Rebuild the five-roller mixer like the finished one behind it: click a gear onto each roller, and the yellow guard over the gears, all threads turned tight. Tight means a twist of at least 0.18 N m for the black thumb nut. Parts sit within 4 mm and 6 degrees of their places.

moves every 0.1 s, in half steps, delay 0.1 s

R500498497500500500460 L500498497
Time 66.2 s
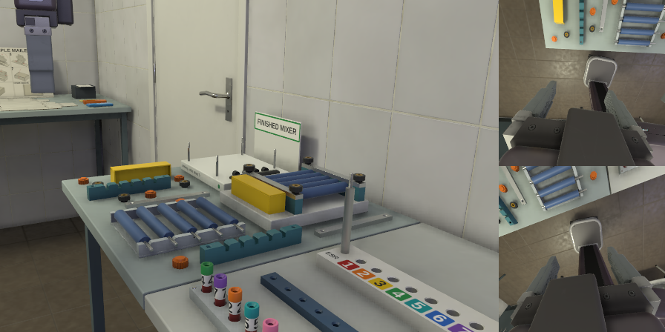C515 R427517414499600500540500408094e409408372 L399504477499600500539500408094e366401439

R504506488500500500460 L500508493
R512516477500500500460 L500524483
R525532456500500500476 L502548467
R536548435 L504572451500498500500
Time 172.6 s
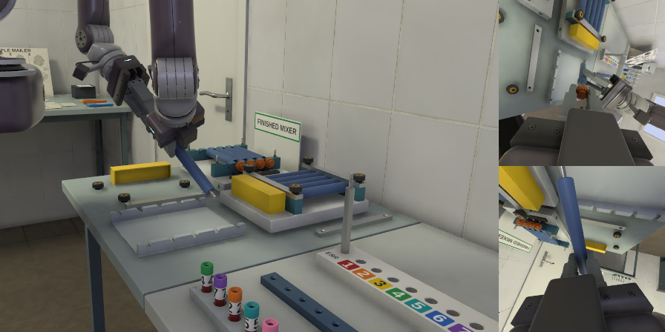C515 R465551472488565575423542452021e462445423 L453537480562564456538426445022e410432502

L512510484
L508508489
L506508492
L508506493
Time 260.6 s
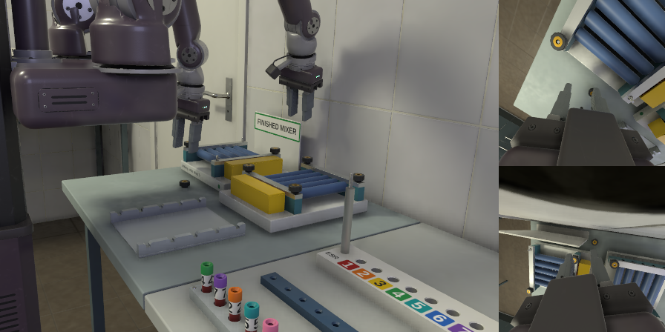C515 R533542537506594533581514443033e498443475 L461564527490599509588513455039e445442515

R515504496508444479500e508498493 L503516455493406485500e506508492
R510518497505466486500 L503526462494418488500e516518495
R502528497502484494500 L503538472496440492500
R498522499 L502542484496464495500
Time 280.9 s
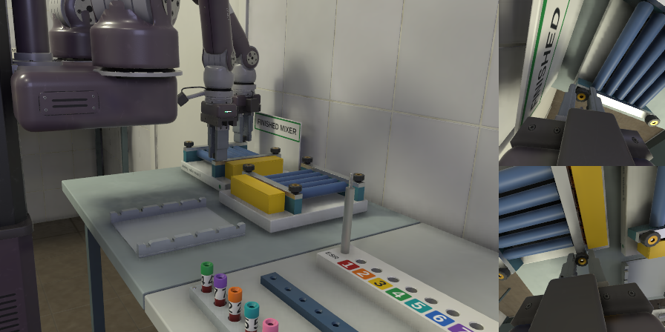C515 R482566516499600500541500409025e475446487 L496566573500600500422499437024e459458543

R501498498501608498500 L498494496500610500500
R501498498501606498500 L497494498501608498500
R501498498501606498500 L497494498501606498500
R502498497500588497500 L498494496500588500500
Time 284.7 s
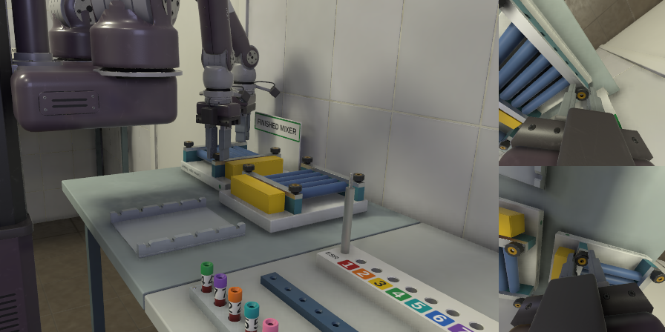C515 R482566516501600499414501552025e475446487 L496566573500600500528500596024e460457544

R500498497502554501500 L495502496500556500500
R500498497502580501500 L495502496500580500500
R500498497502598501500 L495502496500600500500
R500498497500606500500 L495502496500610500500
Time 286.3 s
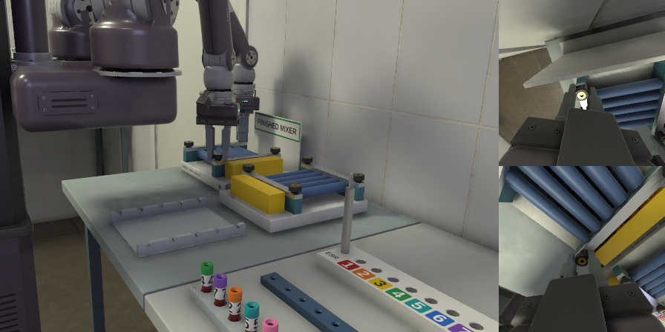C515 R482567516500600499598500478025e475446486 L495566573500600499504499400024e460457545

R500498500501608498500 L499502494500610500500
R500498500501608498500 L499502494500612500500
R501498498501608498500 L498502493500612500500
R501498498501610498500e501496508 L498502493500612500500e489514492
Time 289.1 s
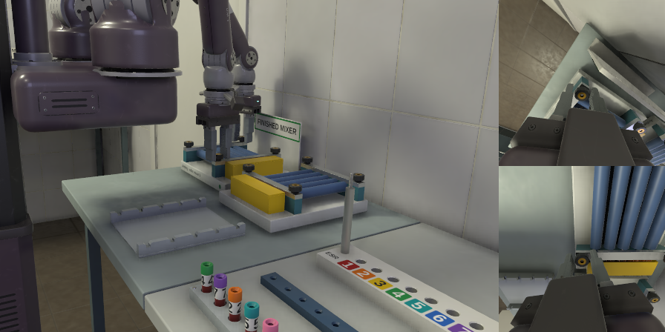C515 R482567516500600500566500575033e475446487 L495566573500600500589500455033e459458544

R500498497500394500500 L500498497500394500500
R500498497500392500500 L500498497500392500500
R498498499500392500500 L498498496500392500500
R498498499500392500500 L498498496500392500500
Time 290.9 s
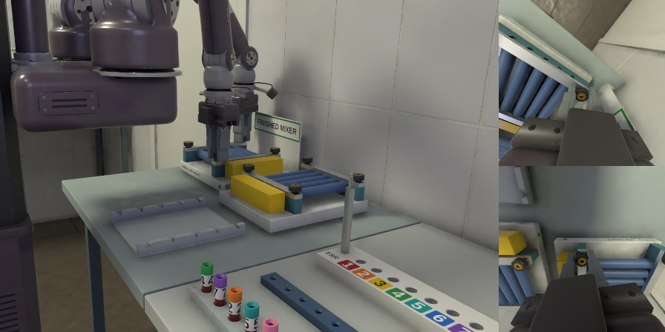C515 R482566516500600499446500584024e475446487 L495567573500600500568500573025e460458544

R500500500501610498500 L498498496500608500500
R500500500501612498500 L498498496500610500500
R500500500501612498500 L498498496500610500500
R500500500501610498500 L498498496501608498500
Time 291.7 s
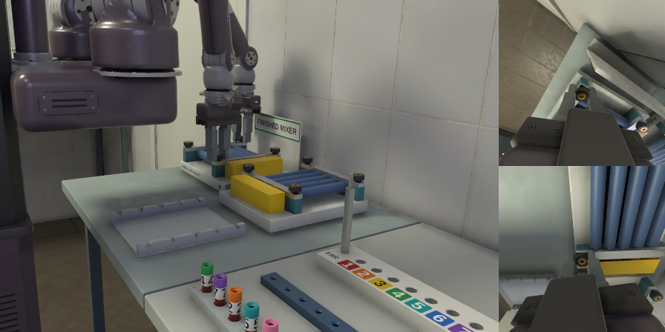C515 R482567516500600499582500557024e475446487 L495567573500600500575500434025e460457544

R500500500501612498500 L499498494500608500500
R500500500501612498500 L499498494500610500500
R500500500503610500500 L499498494500608500500
R500500500503612500500 L499498494502610501500
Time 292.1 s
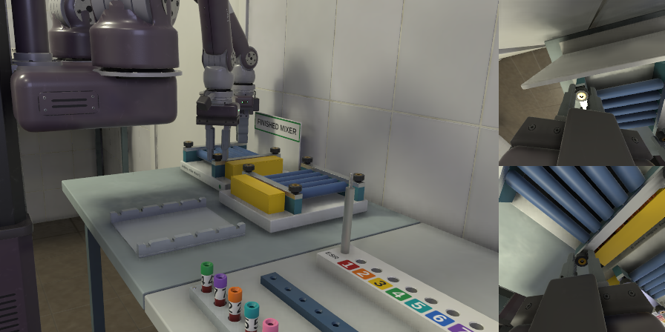C515 R482567516500600499595500468024e475446486 L495567573500600499492499400025e460457545

R501500498501610498500 L499498494502608501500
R501500498501612498500 L499498494500610500500
R501498498501610498500 L499498494500610500500
R501498498501612498500 L499498494500610500500
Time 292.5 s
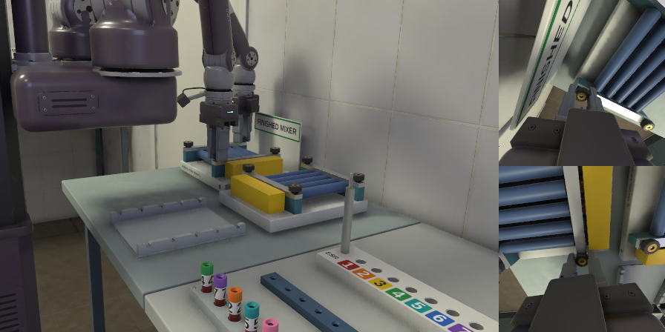C515 R482567516499600500542500409024e475446486 L495567573499600500422499437025e460457545

R501500498501612498500 L499498494500610500500
R501500498501612498500 L499498494500610500500
R501500498501606498500 L499498494500604500500
R501500498501572498500 L499498494500572500500
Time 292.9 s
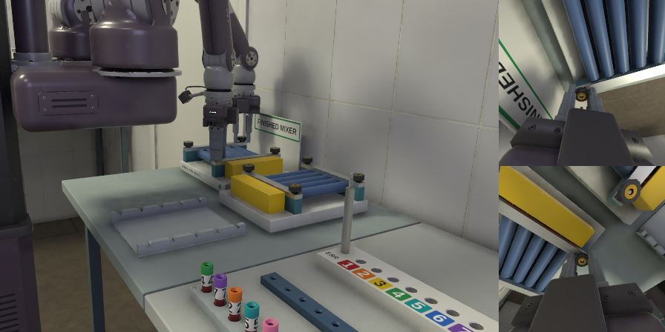C515 R482567516499600500471500404024e475446486 L495567573500600500400500505025e461457545

R501498498501540498500 L499498494500538500500
R501498498501526498500 L499498494500524500500
R501498498501522498500 L499498494500522500500
R501498498501520498500 L499498494500522500500
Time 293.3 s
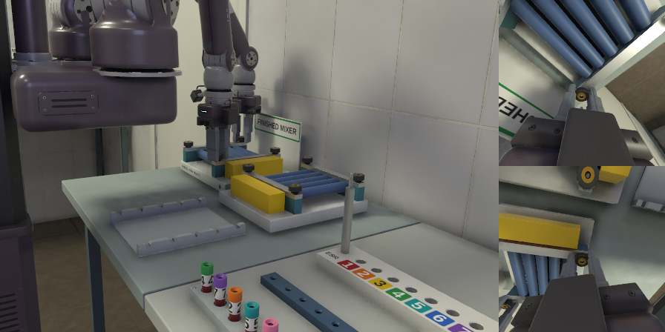C515 R482567516500600500436499423024e475446486 L495567573500600500410500543025e461457545

R500498497500500500510 L500498497500500500510
R500498497500492500509 L500498497500492500508
hold
hold
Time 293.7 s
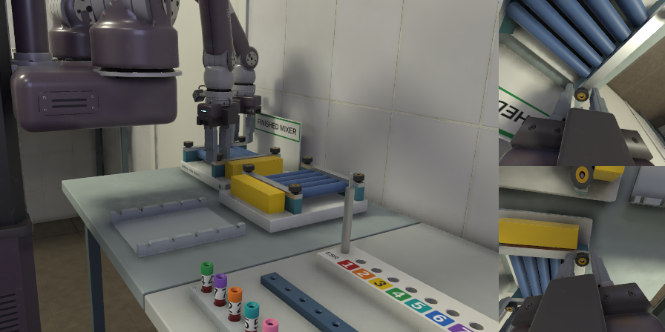C515 R482567516499600500435499424033e475446486 L495567573500600500410500544034e461457545

hold
R500498497500496500500
R500500497501476498500
R500500500501450498500
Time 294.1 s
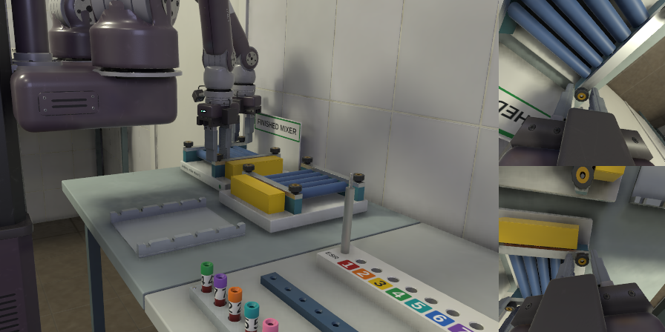C515 R482567516499600499435499424033e475446486 L495567573500600500410500544033e461457545

R500500500500424500500
R500498500500404500500
R500498497500396500500
R498498496500394500500
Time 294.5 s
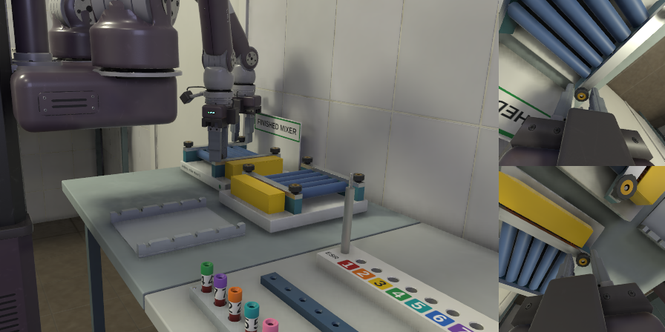C515 R483567516500600500484500401033e475447486 L495567573500600500410500544033e461457545

R500498497500392500500
R500498497500392500500
R500498497500394500500
R500500497498394499500
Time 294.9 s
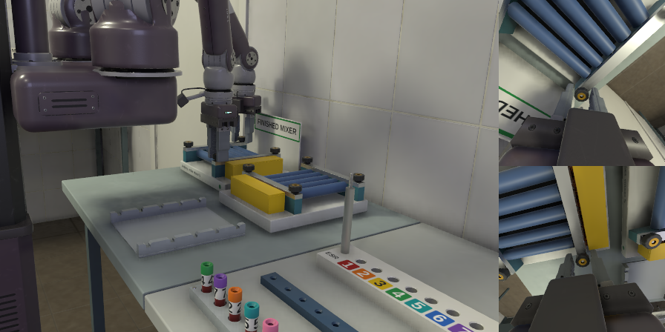C515 R482567516500600500568500426033e475447486 L495567573500600500410500544033e461457545

R498500499498394499500
R498498499500394500500
R500498497500394500500
R500498497500394500500
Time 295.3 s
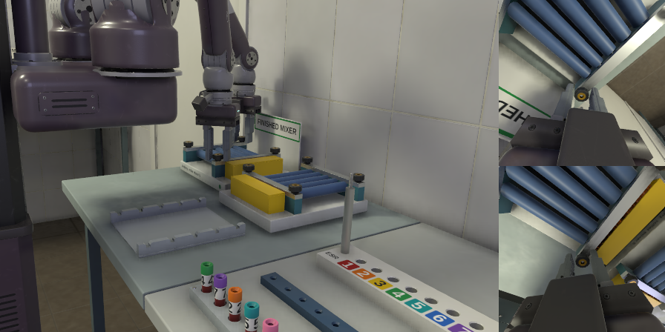C515 R482567516500600500600500497033e475447486 L495567573500600500410500544033e461457545

R500498497500392500500
R500498497500392500500
R500498497498394499500
R500498497498394499500
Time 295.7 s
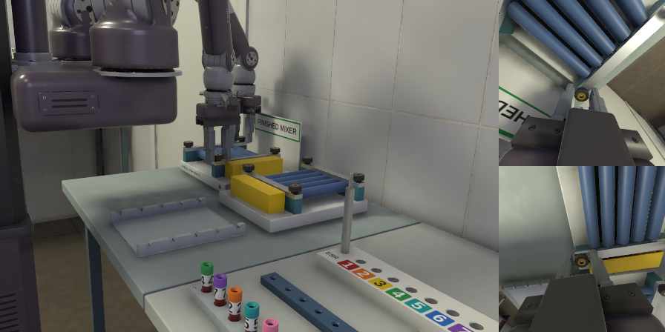C515 R482567516500600500577500563033e475447486 L495567573500600500410500544033e461457545

R500500497500394500500
R500500497500394500500
R498498496500394500500
R498498496500394500500
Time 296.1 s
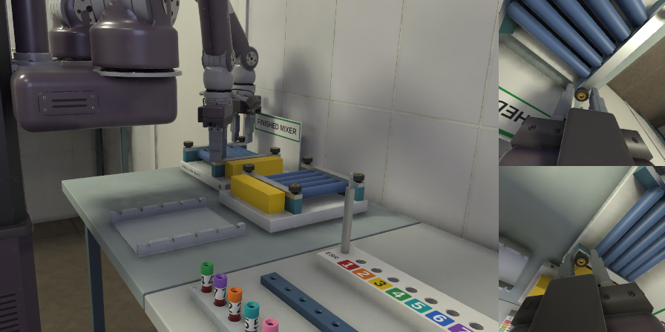C515 R482567516500600500508500600033e475447486 L495567573500600500410500544033e461457545

R500498497500394500500
R500498497500396500485
R500498497500414500500
R500498497500436500500
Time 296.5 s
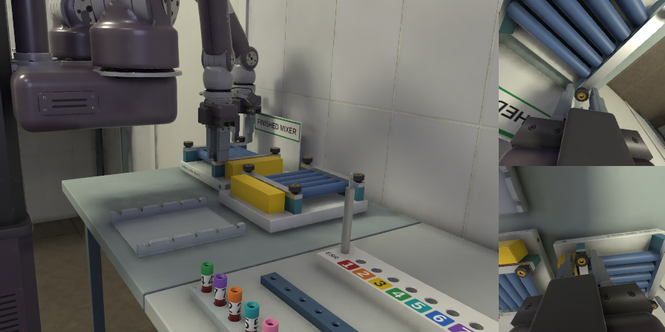C515 R482567516500600500429500570025e475447486 L495567573500600500410500544033e461457545

R500498500500464500500
hold
R500498500500500500492
hold
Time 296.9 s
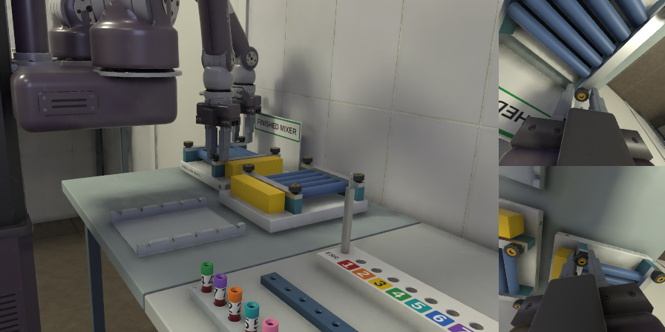C515 R482567516500600500415500552025e475447486 L495567573500600500410500544033e461457545

hold
hold
R500498500501526498500
R500498500501554498500
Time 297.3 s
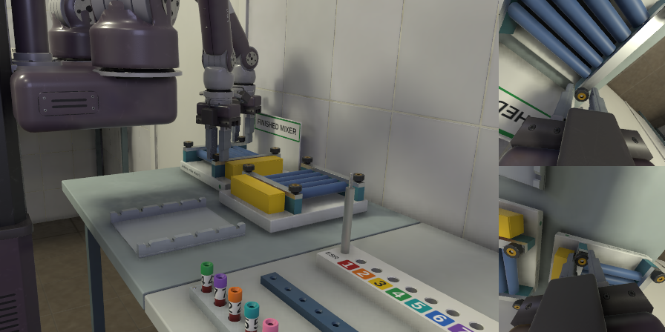C515 R482567516500600500416500554025e475447486 L495567573500600500410500544033e461457545

R500498500501580498500
R500498500501600498500
R500498500500610500500
R500498500500610500500
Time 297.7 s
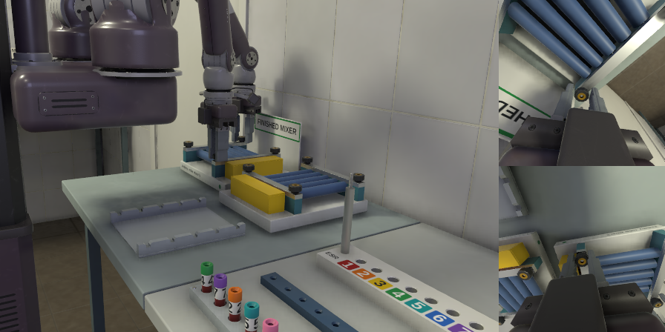C515 R482567516500600500464500593025e475447486 L495567573500600500410500544033e461457545

R500498500501610498500
R500498500501612498500
R500498500500612500500
R500498500503612500500
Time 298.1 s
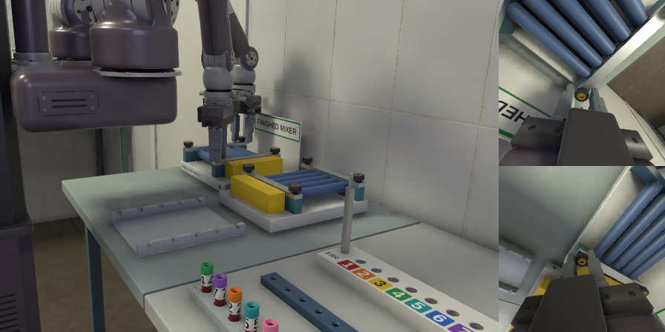C515 R482567516500600500534500594025e475447486 L495567573500600500410500544033e461457545

R500498500503610500500
R500498500503610500500
R500498500501610498500
R500498500501610498500
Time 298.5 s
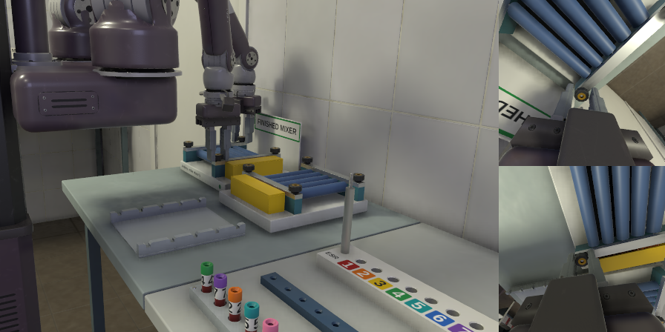C515 R482567516500600500596500528025e475447486 L495567573500600500410500544033e461457545

R500498500501610498500
R500498500501608498500
R500498500501606498500
R500498500501608498500
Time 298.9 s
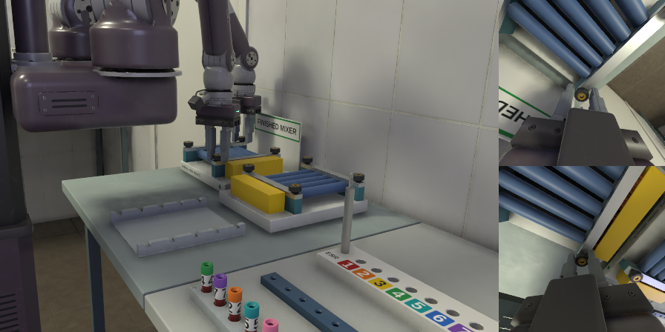C515 R482567516500600499586500449025e475447486 L495567573500600500410500544033e461457545

R500498500501610498500
R500498500503604500500
R500498497500486500500
hold
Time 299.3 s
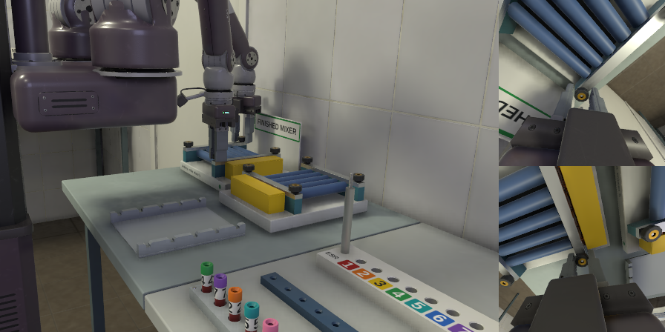C515 R482567516500600500533500406025e475447486 L495567573500600500410500544033e461457545

hold
hold
hold
R498498499
L501498496500496500500
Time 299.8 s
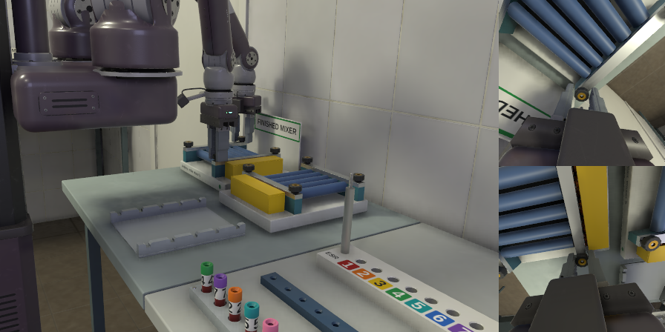C515 R482567516500600499555500416024e475447486 L495567573500600500410500544033e461457545

L501496496500478500500
L500496497500456500500
L498498499500430500500
L498498499500412500500
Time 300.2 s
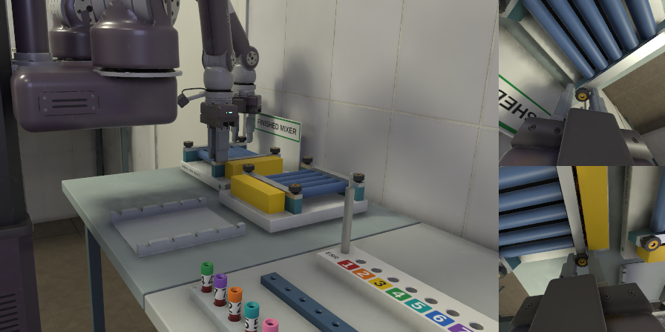C515 R482567516500600499555500416024e475447486 L496567573500600500401500513033e461457545

L500498497500406500500
L500498497500406500486
L500498497500422500500
L498498499500444500500
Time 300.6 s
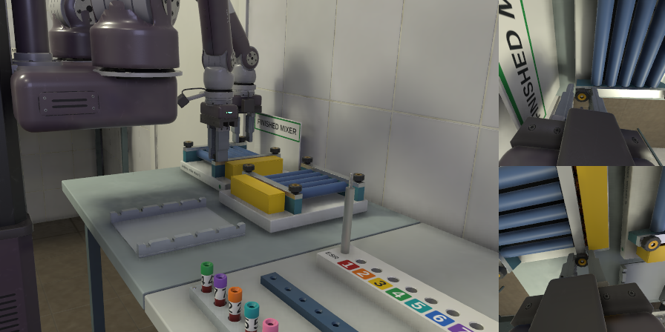C515 R482567516500600499555499417024e475447486 L496567573500600500414499449025e461457545

L500498497500472500500
R498500499500504500500 L500498497500502500500
R498500499501532498500 L500498497500540500492
R498500499501562498500 L498498499500574500500
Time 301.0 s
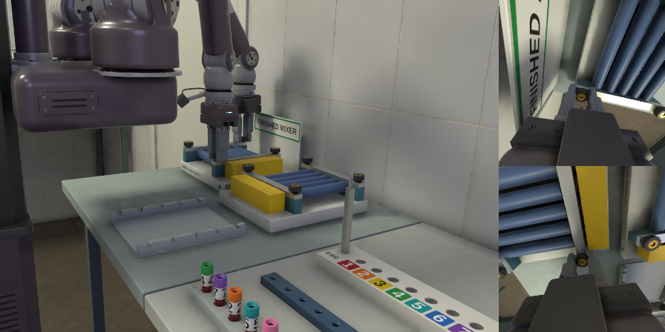C515 R482567516500600499548499412025e475447486 L496567573500600500414499450025e461457545

R497500498502582501500 L498498499500598500500
R498500499502588501500 L498498499501606498500
R498498499501582498500 L501498498501598498500
R498498499501568498500 L501498498500586500500
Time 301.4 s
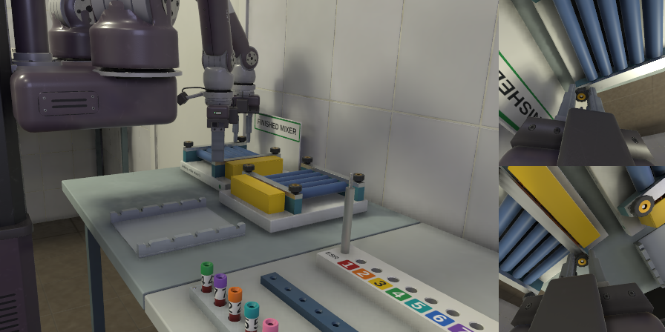C515 R482567516500600499490499401025e475447486 L495567573500600500402500520025e461457545

R498498499502550501500 L501498498500564500500
R500498500502534501500 L501498498501542498500
R501498498500518500500 L501498498501522498500
hold
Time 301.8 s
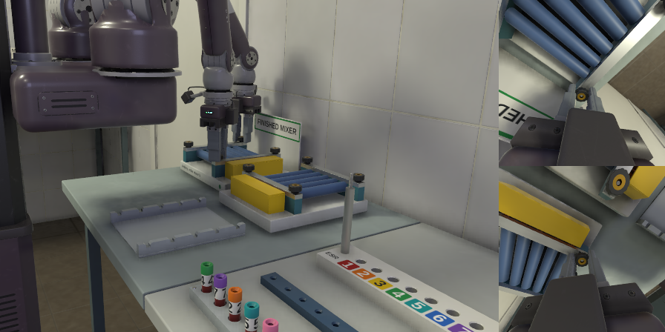C515 R482567516500600500464500407025e475447486 L495567573500600500414500552024e461457545

L501498496500502500500
hold
R501498498500502500511 L501498496500500500512
L501496496
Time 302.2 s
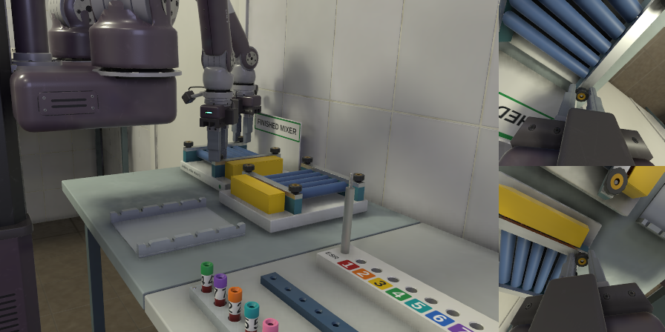C515 R482567516500600499464499407025e475447486 L495567573500600500415500552036e461457545

R501496498 L500496497
L498496499
R497496498
L498496496
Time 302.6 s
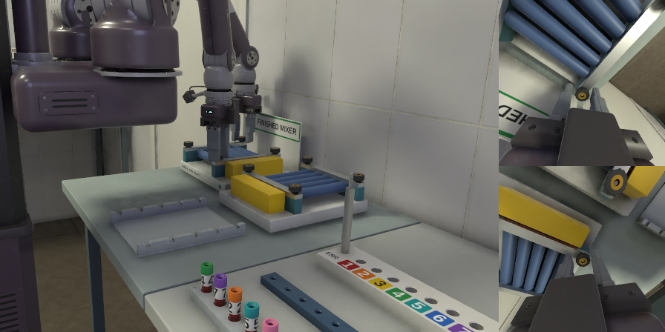C515 R482567516500600499463499407036e475447486 L496566573500600500415500552036e461456545

hold
L500496497
hold
R500498497500496500497 L500498497500496500497
R500500497501474498500 L500500497500474500500
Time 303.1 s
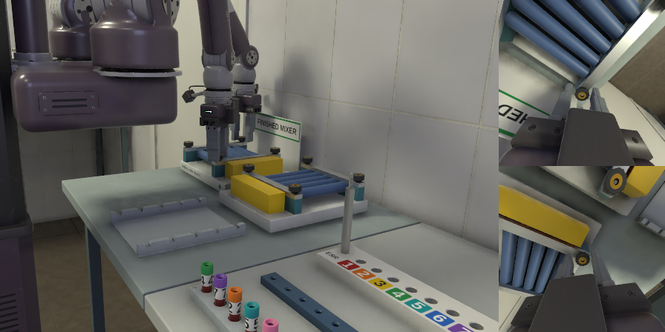C515 R482567516500600499464499407036e475447486 L496566573500600500415500552036e461456545

R501502498501448498500 L500502497500448500500
R501502498500430500500 L500502497500430500500
R500500497499424502467 L498500499500422500467
R500498497500434500500 L498498499500434500500
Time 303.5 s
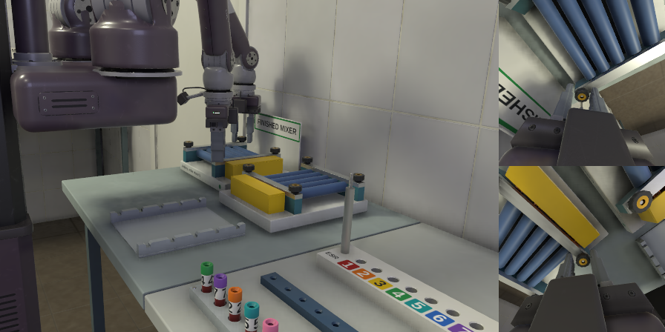C515 R482567516500600499511499401025e475447486 L495567573500600499400500506025e461457545

R500498500502448501500 L500496497500450500500
R500498500500472500500 L500496497500472500500
R500498500500490500500
hold
